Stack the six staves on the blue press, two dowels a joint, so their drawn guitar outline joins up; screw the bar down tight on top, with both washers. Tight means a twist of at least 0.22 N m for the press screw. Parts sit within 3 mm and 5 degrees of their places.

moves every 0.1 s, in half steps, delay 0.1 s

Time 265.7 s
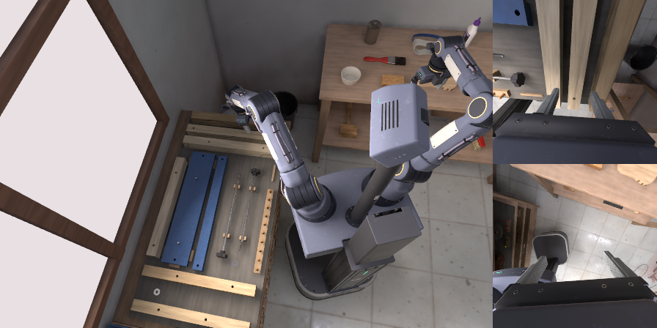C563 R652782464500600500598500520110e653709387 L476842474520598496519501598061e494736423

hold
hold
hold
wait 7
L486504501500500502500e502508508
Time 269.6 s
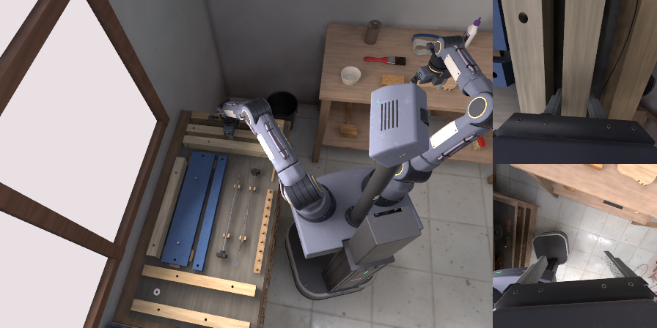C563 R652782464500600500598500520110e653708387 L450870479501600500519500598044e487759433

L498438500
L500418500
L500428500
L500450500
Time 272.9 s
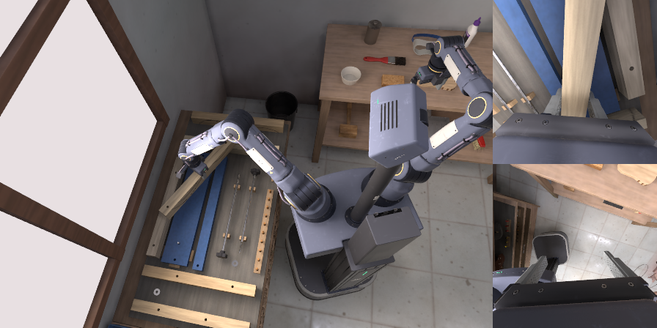C563 R652782464500600500598500520110e653708387 L414849413500600500420500560044e472738406

L458492419500462502500
L458494419500462502500
L460498418500464500500
L464510430500468500500
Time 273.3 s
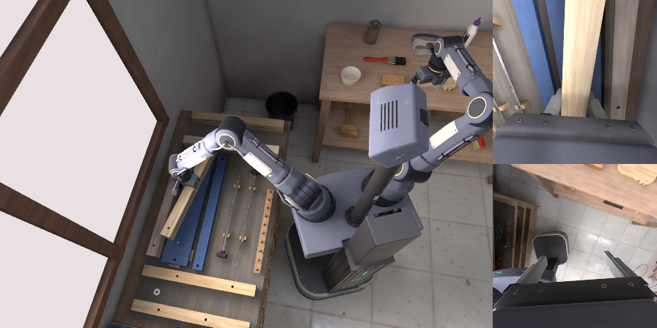C563 R652782464500600500598500520110e653708387 L405849396500600500406500535044e467740400

L471520444498474502500
L485526466498484502500
L498524488
L502514498
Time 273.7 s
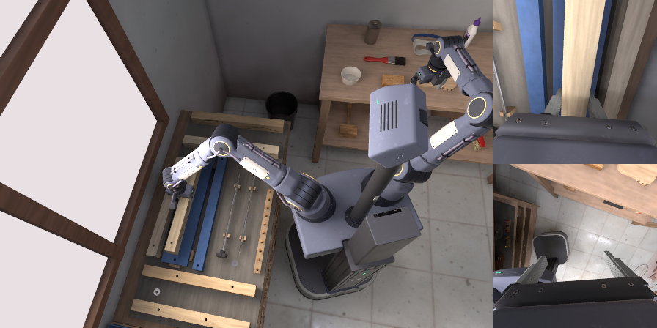C563 R652782464500600500598500520110e653708388 L400855387500600500402500519044e461746397

hold
hold
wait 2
L504504499502500498500
L504514499
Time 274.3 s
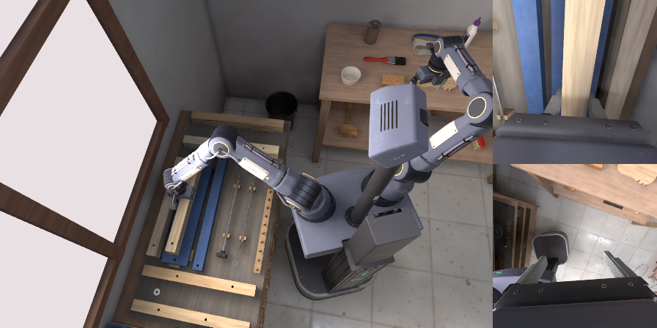C563 R652782464500600500598500520110e653708388 L400856387499600500402499519044e460748397

L502518498
L502516498
hold
L504500497
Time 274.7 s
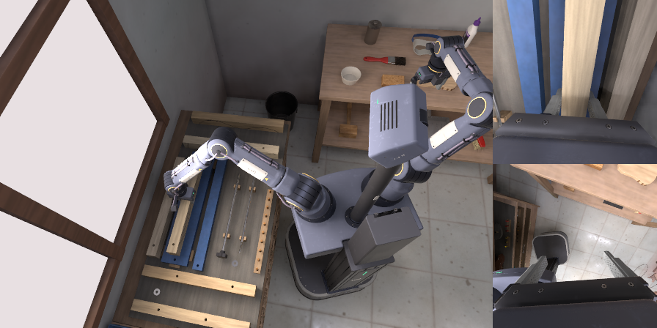C563 R652782464500600500598500520110e653708388 L400861387500600501402500519044e458751397

hold
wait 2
L504498497
L504504497
L504508497
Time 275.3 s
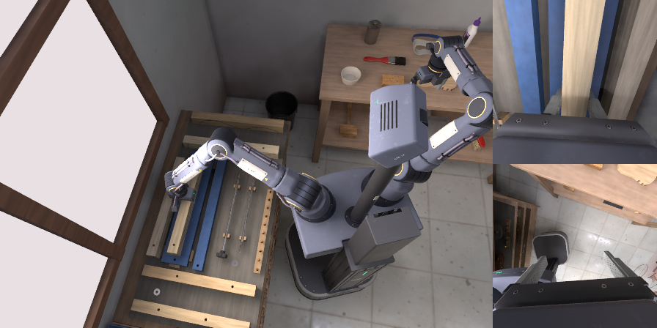C563 R652782464500600500598500520110e653708388 L400862387500600501402500519044e458751397

L504510497498500498516
L504506497
hold
L504500497500500500500
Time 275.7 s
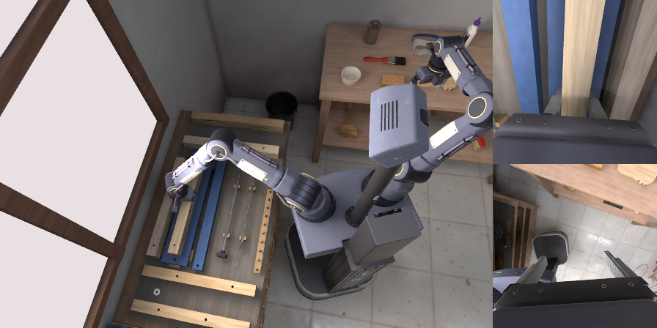C563 R652782464500600500598500520110e653708388 L400864387500600500402500519044e457753398

hold
hold
L500494500
L502480500
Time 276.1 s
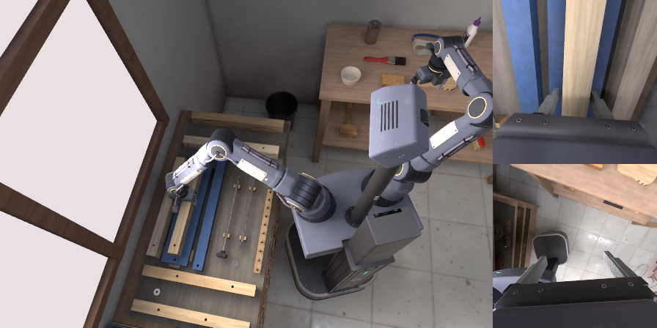C563 R652782464500600500598500520110e653708388 L400864387500600500402500519060e457753397

L502462500500500500468
L508440500500504500500
L519430502502508500500
L546450505504520499500e536446497
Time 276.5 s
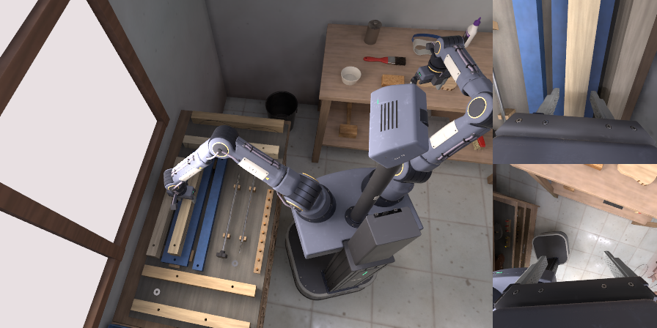C563 R652782464500600500598500520110e653708388 L401855387500600500402500521060e459748397

L571480509504532497500e536450495
L586498512504540497500
L588502512506542497500
L587504510506542497500
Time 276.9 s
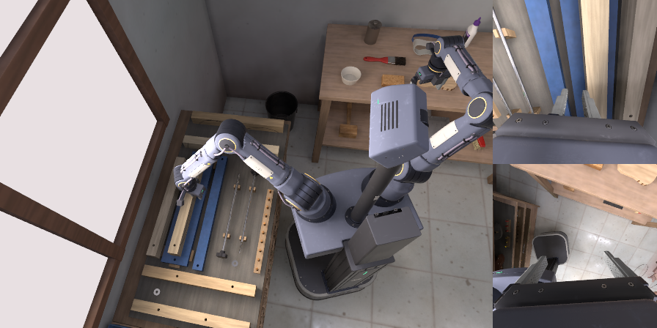C563 R652782464500600500598500520110e653709388 L415851389502600503410500543028e467737395

L585506510504540497500
L587506510504540497500
L588506512505540495500
L585506510505540495500
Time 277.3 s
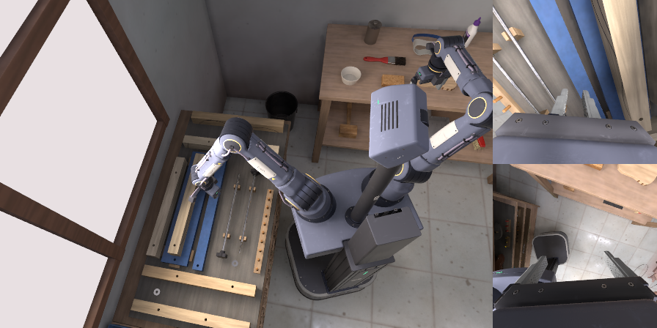C563 R652782464500600500598500520110e653709388 L433852392505600505426500567028e472729391

L585508510503540495500
L585506510503538495500
L587506510503540495500
L585506508503540495500
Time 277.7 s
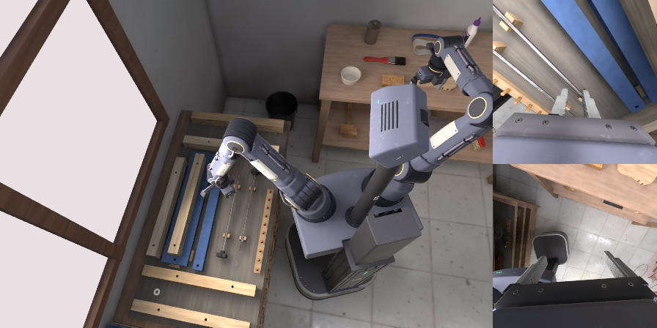C563 R652782464500600500598500520110e653709388 L451854394510599506449500586028e476724388

L585508508503538493500
L587508508501540494500
L585506508501540496500
L585506508501540496500
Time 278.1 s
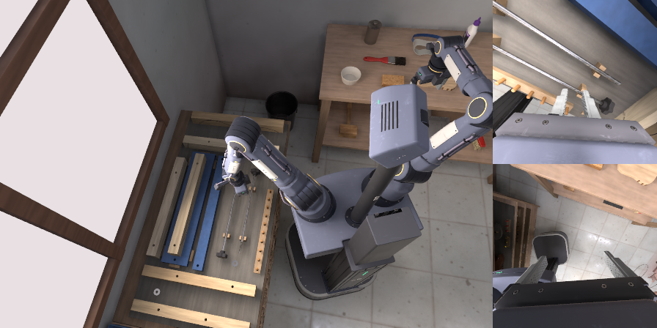C563 R652782464500600500598500520110e653709388 L469856396515599503476500597028e478722387

L585506508501538494500
L585506508501538494500
L583506506501538494500
L568506505499532494500
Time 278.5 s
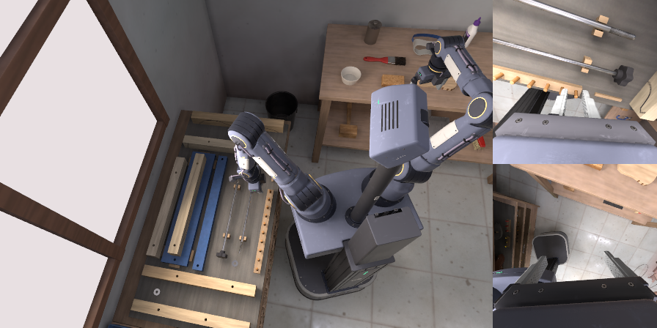C563 R652782464500600500598500520110e653709388 L487858398519598499505500600028e481722391

L549504503499524496500
L527502501
hold
hold
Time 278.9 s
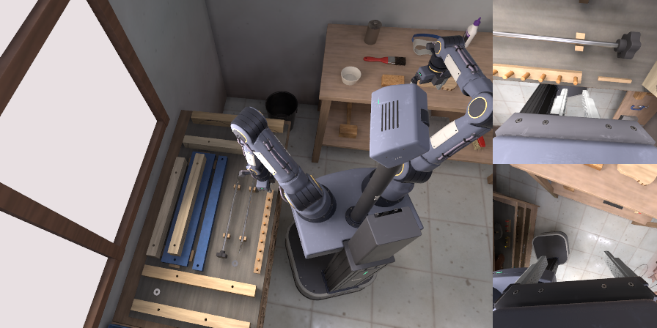C563 R652782464500600500598500520110e653709388 L496859399520598496519500598028e483723396

hold
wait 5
L500500498500502500500
hold
hold
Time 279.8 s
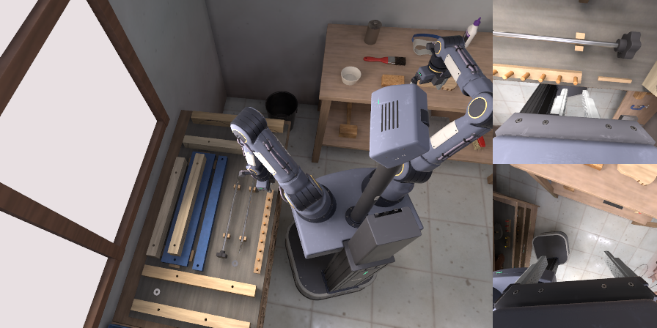C563 R652782464500600500598500520110e653709388 L495859399520598496519500598028e483723396

hold
L500510498
L500524498
L500538498
L500544500
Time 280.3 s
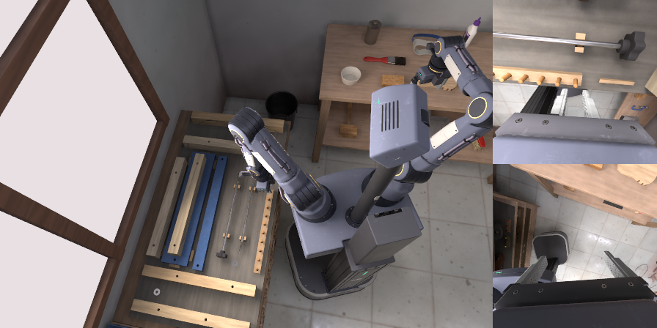C563 R652782464500600500598500520110e653709388 L495862399520598496519500598028e480726398

L502538500
L502528498
L500516498
hold
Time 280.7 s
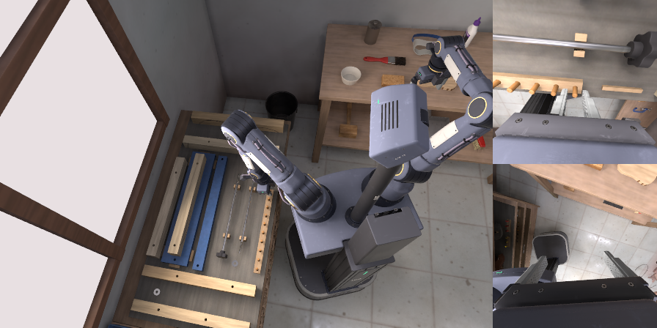C563 R652782464500600500598500520110e653709388 L496870399521598495519500598028e473734402

hold
L502498498500500500472
hold
hold
hold
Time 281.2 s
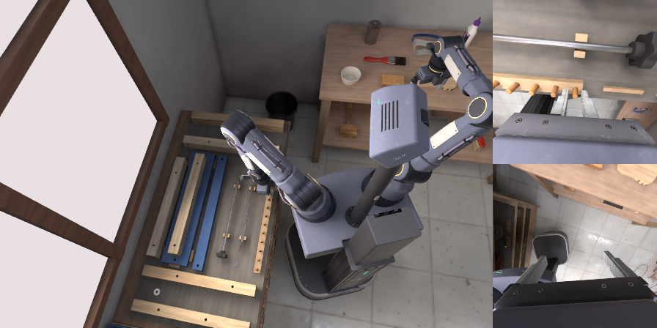C563 R652782464500600500598500520110e653709388 L496870399520598495519500598017e473735402

hold
hold
L500496498
L500482500
L500466500
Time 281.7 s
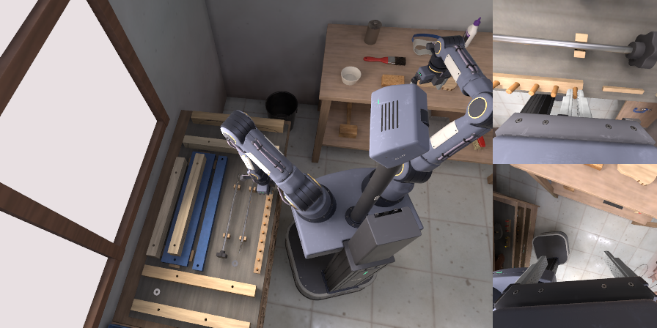C563 R652782464500600500598500520110e653709388 L495870399521598496519500598009e473735402

L500458498
L502460498
L502476498
hold
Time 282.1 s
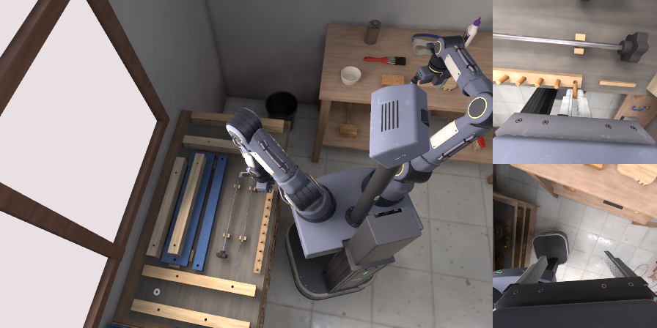C563 R652782464500600500598500520110e653709388 L495862399520598496519500598009e479727399

hold
hold
L500482498
L496466501
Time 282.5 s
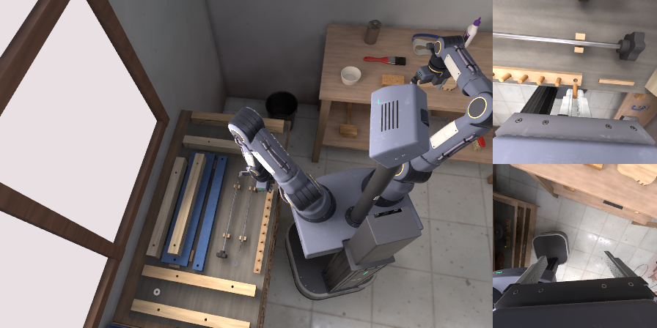C563 R652782464500600500598500520110e653709388 L495861399521598495519500598009e480726398

L473454509
L447454518
L420466530
L401480537
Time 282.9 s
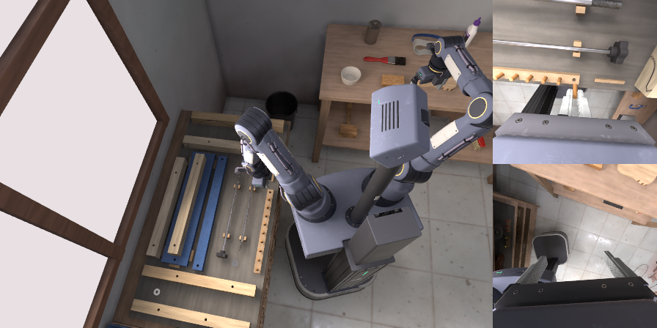C563 R652782464500600500598500520110e653709388 L490853401520598496519500598009e487719392

L394488541
L392488541
L394488541
L395488539
